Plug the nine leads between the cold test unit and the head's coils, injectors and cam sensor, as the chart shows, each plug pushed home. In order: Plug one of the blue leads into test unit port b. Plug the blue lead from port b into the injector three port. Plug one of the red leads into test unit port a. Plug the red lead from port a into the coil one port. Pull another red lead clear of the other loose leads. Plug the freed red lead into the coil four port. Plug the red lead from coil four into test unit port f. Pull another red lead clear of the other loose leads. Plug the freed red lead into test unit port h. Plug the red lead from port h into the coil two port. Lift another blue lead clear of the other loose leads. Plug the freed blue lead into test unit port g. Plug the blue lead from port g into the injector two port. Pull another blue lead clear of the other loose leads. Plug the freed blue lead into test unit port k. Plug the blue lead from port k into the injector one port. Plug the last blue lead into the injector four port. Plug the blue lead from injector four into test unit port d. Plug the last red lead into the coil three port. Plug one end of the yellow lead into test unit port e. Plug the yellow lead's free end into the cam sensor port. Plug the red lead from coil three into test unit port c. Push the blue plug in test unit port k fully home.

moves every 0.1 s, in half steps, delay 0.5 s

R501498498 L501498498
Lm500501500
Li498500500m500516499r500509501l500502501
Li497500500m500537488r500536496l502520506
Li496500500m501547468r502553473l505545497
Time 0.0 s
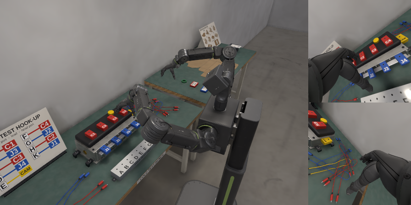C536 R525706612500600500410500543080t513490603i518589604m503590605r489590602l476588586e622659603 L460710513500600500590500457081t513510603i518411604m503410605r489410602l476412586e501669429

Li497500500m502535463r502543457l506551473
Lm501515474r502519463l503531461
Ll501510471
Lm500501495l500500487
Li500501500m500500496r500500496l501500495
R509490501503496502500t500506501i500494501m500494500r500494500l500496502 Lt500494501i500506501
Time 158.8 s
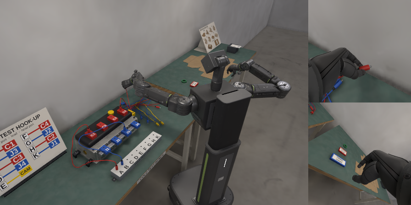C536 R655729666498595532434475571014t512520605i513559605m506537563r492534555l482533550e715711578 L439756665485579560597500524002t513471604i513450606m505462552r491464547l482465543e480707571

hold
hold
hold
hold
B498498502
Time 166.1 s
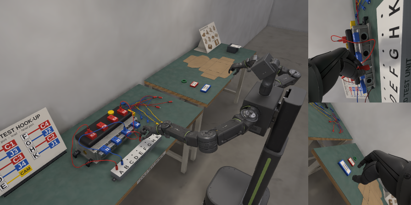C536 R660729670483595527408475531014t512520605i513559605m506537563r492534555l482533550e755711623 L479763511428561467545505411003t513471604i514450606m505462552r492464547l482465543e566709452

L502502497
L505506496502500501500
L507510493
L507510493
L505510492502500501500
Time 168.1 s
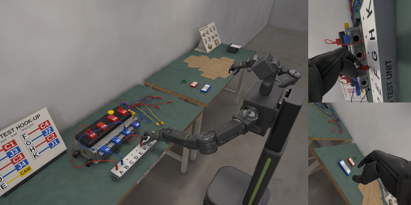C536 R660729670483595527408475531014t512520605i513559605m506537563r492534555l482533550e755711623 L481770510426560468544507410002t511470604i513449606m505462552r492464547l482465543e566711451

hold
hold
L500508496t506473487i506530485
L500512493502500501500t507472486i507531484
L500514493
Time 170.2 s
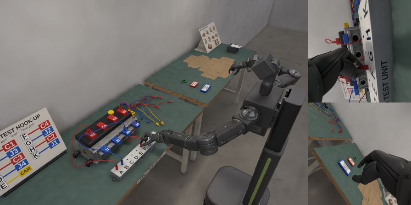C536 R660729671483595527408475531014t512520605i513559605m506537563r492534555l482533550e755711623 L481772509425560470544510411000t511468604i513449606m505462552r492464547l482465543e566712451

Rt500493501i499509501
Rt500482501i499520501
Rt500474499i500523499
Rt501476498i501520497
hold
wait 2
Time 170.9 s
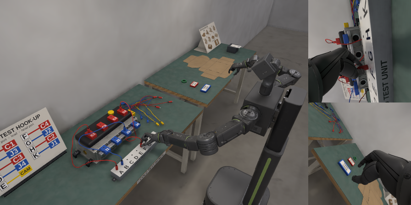C536 R660729671483595527408474531027t512513606i512569607m506537563r492534555l482533550e755711623 L481772509425559470544510411000t511468604i513448606m505462552r492464547l482465543e566712451

hold
hold
Lt510473486i507531484
hold
Rt500509500i500491499 L500512496t505486495i503517494
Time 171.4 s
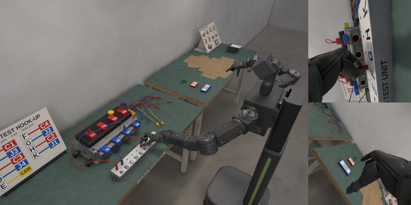C536 R660729671483595527408474531061t513489603i513589604m506537563r492534555l482533550e755711623 L481772509425559470544510411000t511468604i513448606m505462552r492464547l482465543e566712451

Rt500513497i500485492 L499508497t499500500i500501500
Rt500515490i500484488 L499504497500500500500t500501500i500499500
Rt499513488i500489489 L500500500t501502500
Rt500511490i501490494 L500494500t501502500i500499499
Rt501511495i501490498 Lt501503500i500498499
Rt501509498i501495499 L510486504t501509500i499493499m500501504r500501503l500500502
Rt500504499i500495500 L522476509t501508500i500495499m500501503l500501503
Rt500501500 L536464513m500501506r500502506l500502505
L546456517t501502500i501501500m500500505r500500503
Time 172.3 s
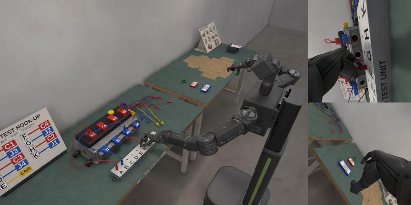C536 R660729670483595527408475531033t513507595i513569593m506537563r492534555l482533550e755711623 L481773509426560470544510411004t510470604i512446607m505462552r492464547l482465543e566712451

Rt500501500 L556444516508500495500i500501500m500500505r500500503l500500502
Ri500498500 L567432513517500487500m500500502r500500502l501500501
Rt500505499i501495498m500500498r500500499l500500499 L578422504527502479500m500500502l501500501
Rt500501500i500499500m499500500r500500501l500499500 L589418489533502473500m500500502r500500502l500500501
Ri500502500r500500501 L595418476535502470500r500500501l500500501
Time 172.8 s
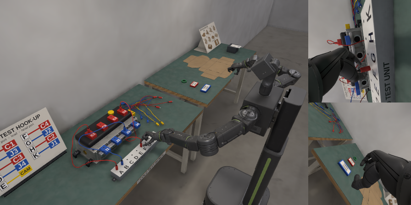C536 R660729670483595527408475531017t514518590i514559591m506537563r492534555l482533550e755711623 L483770510425559470544510411014t512479604i512440605m505463556r492465551l482466546e567712449

Rm500500501 L598420467536500468500l500500501e593526430
L599420458536500466500r500501501
Rl500501500 L601422455535500463500
L603422448533498462500
L604422447532498461500e585534466
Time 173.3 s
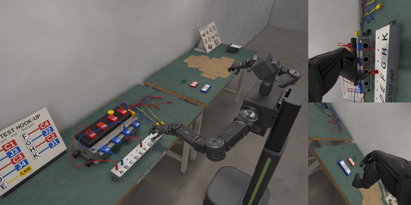C536 R660729670483595527408475531012t514521590i515555590m505537562r492534555l482533550e755711623 L497757512431569478545516412015t512479604i513441605m505464561r492466554l482467549e576711440

L599426451525496464500e574532473
L586436460520498468500e556528483
L563452471514498478500
L536472484
L516488493504500493500
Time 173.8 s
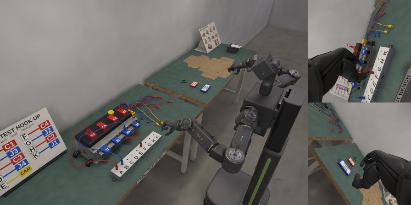C536 R660729670483595527408475531015t514520590i514558591m505537562r492534556l482533550e755711623 L520739503452588498551526418015t512479604i513441605m505464562r492466556l482467550e598717425

hold
hold
hold
hold
hold
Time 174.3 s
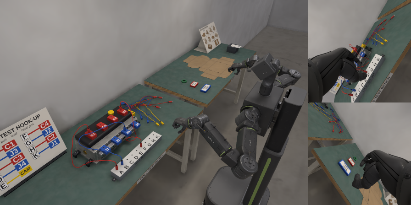C536 R660729670483595527408475531015t514520590i514558591m505537562r492534556l482533550e755711623 L534729497468594508557526422015t512479604i513441605m505464562r492466556l482467550e606721423

hold
L497500501
hold
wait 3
B502501501
B506505503
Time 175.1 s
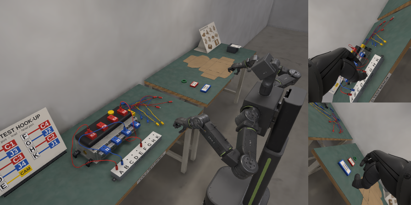C536 R660729670483595527408475531015t514520590i514558591m505537562r492534556l482533550e755711623 L534729497469595508557526422015t512479604i513441605m505464562r492466556l482467550e606721423

L500500500 B513511506
B521517509
B528523511
B534528514
B540532517
B544536519
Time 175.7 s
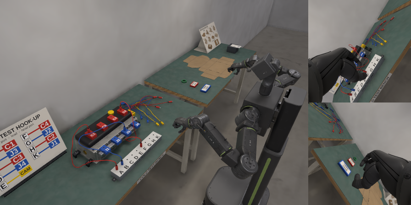C536 R658729670482595527408474530015t514520590i514558591m505537562r492534556l482533550e751711623 L533729496469595508558526422015t512479604i513441605m505464562r492466556l482467550e603721422

B548540521
B551543522
B553544523
B554545523
B554545523
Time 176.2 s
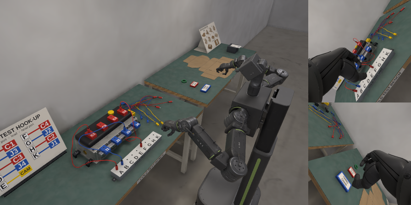C536 R628729668481595526407474525015t514520590i514558591m505537562r492534556l482533550e721711626 L512729487468595507562526426015t512479604i513441605m505464562r492466556l482467550e585721417

B554545523
B552543523
B549540521
B545537519
B540534517
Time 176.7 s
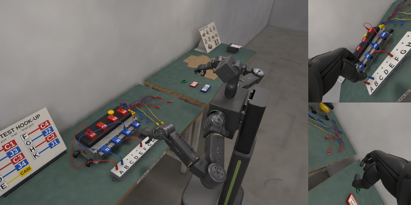C536 R580729660479595524405475518015t514520590i514558591m505537562r492534556l482533550e676711626 L480729471468595504568526431015t512479604i513441605m505464562r492466556l482467550e558721406

B535529515
B529524513
B523518510
B516513507
B509507504
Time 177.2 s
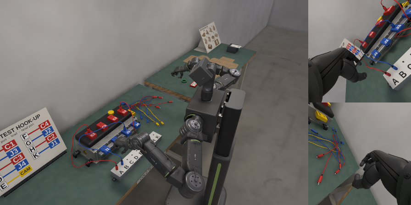C536 R539729650478595523404475511015t514520590i514558591m505537562r492534556l482533550e642711624 L453729455468595502572526436015t512479604i513441605m505464562r492466556l482467550e538721397

hold
hold
hold
hold
hold
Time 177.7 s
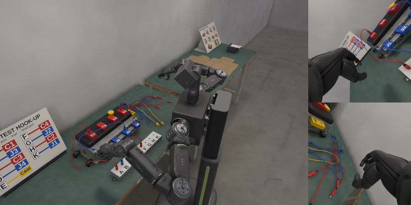C536 R515729643477595522403475506015t514520590i514558591m505537562r492534556l482533550e620711621 L437729443468595500575526439015t512479604i513441605m505464562r492466556l482467550e526721390

hold
hold
hold
R479502492498494499500t501503500i500498500
R451504484495490497500t501504499i501496499m500500499r500500499l500500499
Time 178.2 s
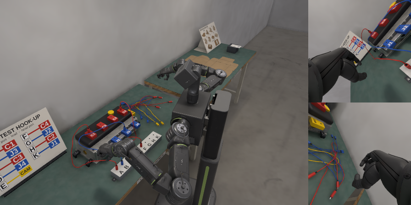C536 R515729643476595522403475506015t514520590i514558591m505537562r492534556l482533550e619711621 L437729443468595500575526439015t512479604i513441605m505464562r492466556l482467550e525721390

R418512473494482494500t501502500i500499500m499500500l501500500
R395522468493478493500t500502500i500498500m499500500
R382530462494476491500t501508497i501493497m500500498r500500498l500500499
R377536459494476491500t500501500i500500501m501500500r500500501l500499500
R377540456494476491500t500504499i500495499m501500499r500500499l500500499
R377544456494476491500t499497502i499503502m500500502r500500501l500500501
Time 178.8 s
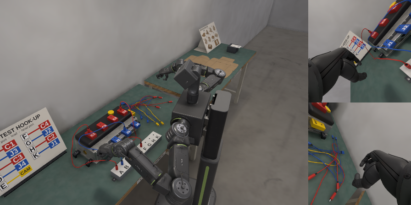C536 R510729641477595520403476503011t514523590i515556591m505537562r492534555l482533550e613710626 L437729443468595500575526439015t512479604i513441605m505464562r492466556l482467550e525721390

R377548456494476491500t500498501
R378552457494476491500
R380554458495476492500e363508512
R382558459496476491500e363512500
R383560460498476492500e363512490
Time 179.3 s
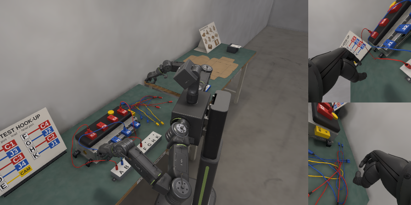C536 R486736634481598511402482488004t515527589i515552590m506536561r492534555l482533549e588708638 L437729443468595500575526439015t512479604i513441605m505464562r492466556l482467550e525721390

R385566461498476492500
R388572461499476490500
R391578463499476490500
R399586465499474490500
R413590469499474490500
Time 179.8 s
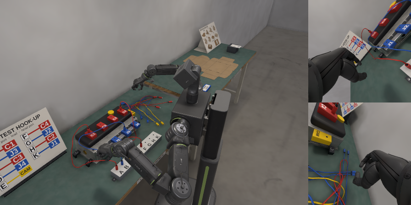C536 R461748626487599503405489472008t515525590i514555592m505536563r492534555l482533550e560710640 L437729443468595500575526439015t512479604i513441605m505464562r492466556l482467550e525721390

R435588476501476491500
R458578484501482494500
R479552492502488497500
R494526499501494498500
hold
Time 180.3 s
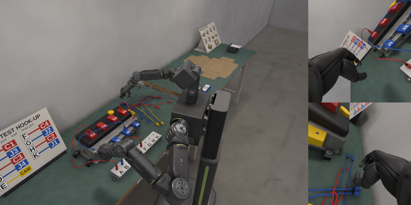C536 R441761619495600500410495457008t515525590i514555592m505536563r492534555l482533550e537715635 L437729443468595500575526439015t512479604i513441605m505464562r492466556l482467550e525721390

hold
R502500501
hold
R502506501500504500500
R500518500500510500500
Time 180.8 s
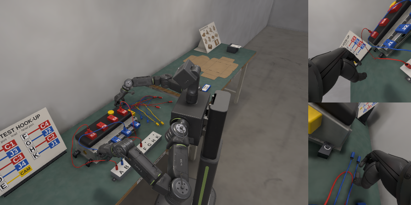C536 R432775615500600500416500446008t515525590i514555592m505536563r492534555l482533550e524723626 L437729443468595500575526439015t512479604i513441605m505464562r492466556l482467550e525721390

R500534500500516500500
R498546499500522500500e499510497
R499548497502522501500
R501544498502516501500
R503538499
R502534501499504502500
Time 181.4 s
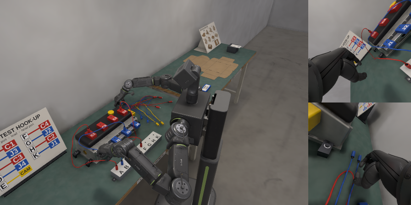C536 R432778616500600500414500450008t515525590i514555592m505536563r492534555l482533550e523724626 L437729443468595500575526439015t512479604i513441605m505464562r492466556l482467550e525721390

R502526501
hold
R503506499
hold
Rt500505501i501496501
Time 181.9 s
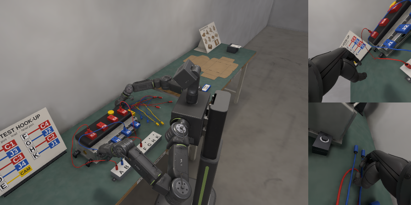C536 R431787615500600500409500459008t515525590i514555592m505536563r492534555l482533550e524726625 L437729443468595500575526439015t512479604i513441605m505464562r492466556l482467550e525721390

hold
Rt500504500
Ri500496501
Ri500496500
Rt500501500i500496500
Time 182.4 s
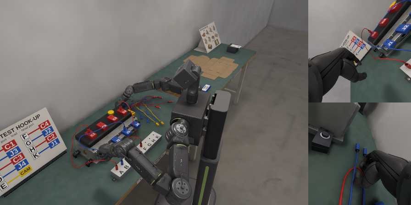C536 R431789615499600500409499459008t515525590i515554591m505536563r492534555l482533550e523728625 L437729443468595500575526439015t512479604i513441605m505464562r492466556l482467550e525721390

Rt500503500i500496500
Ri500496501
Rt500503501i500496501
Rt500504500i500496500
Ri501496500
Rt500505500i500499500
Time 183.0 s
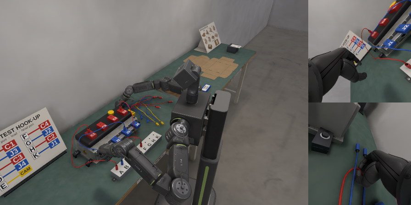C536 R431789615500600500409500459000t515530590i516547591m505536563r492534555l482533550e523728625 L437729443468595500575526439015t512479604i513441605m505464562r492466556l482467550e525721390

Rt501505497i501495497m500500499l500500499
Rt501509494i501491494m500500497r500500498l500500498
Rt502513491i503487491l501500498
Rm500500497r500500497l501500498
Ri501488493m500500497l501500498
Rr500500498l500500498
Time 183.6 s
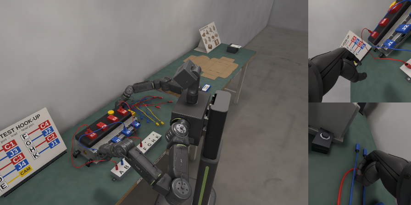C536 R431789615499600500409499459000t515532591i516545592m505536563r492534555l482533550e523727625 L437729443468595500575526439015t512479604i513441605m505464562r492466556l482467550e525721390

Rm500500497r500500498l500500498
Rr500500498l500500498
R502500501m500500497r500500498
R502492501r500500498l500501498
R502484501t502513492m500500498r499501498
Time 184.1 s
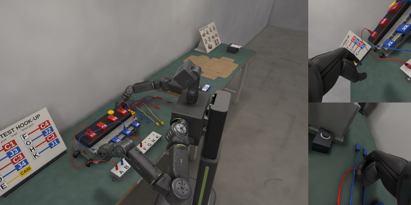C536 R431789615500600500409500459000t515532590i516544591m505537559r492534552l483533547e523728625 L437729443468595500575526439015t512479604i513441605m505464562r492466556l482467550e525721390

R502476501m500501498
R503466499i503488492l500501499
R503456499r500501499
R503450502
R502450501r500501499
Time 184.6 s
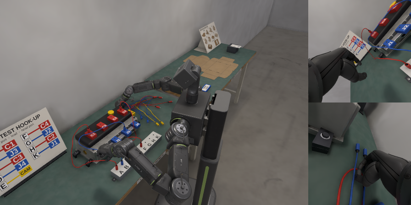C536 R431788615500600500409500459000t514532591i516544592m505537554r492534549l482534544e524727625 L437729443468595500575526439015t512479604i513441605m505464562r492466556l482467550e525721390

R502460501r500501499
R503474499
hold
hold
hold
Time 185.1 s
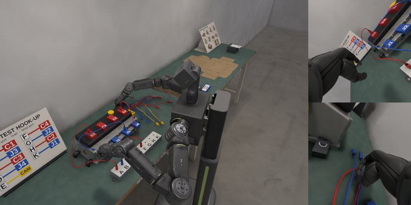C536 R431781615500600500409500459000t514532591i516544592m505538553r492535547l482535543e524724626 L437729443468595500575526439015t512479604i513441605m505464562r492466556l482467550e525721390

R502498501
hold
hold
hold
hold
